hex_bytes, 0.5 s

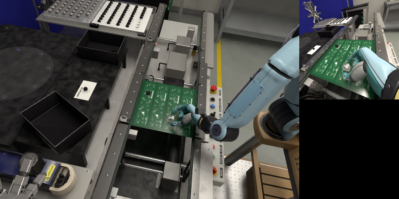R 162 753 538, -72 68 12, 16 0 99, 29, tips 15 16 124, 15 77 126, 6 44 74, -10 40 66, -21 39 60. Camera 867, 6 77 64, 100 -8 0

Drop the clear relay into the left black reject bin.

7FC80283D800800800B777FD81E7F78007E4800800800800800800800800800800
